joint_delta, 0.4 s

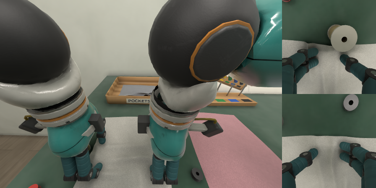R joints 67 33 -74 120 58 -93 -85, 315 -28 20, 11 2 -99, -99 -4 -11, 41, tips 0 -30 145, 12 28 146, -12 28 147. L joints 92 49 -105 130 -117 64 109, 311 117 20, 10 -1 -99, 99 4 10, 41, tips 0 30 146, 12 -28 146, -12 -28 147. Torso joints 482. Base. Head 3 32. Camera 198 5 260, 85 5 -53, 5 -100 0

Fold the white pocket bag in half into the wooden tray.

R497498496512495494512504t500500500i500505501m500503501 L496497500514488509518504t500500500i500496501m500496501 B500500500
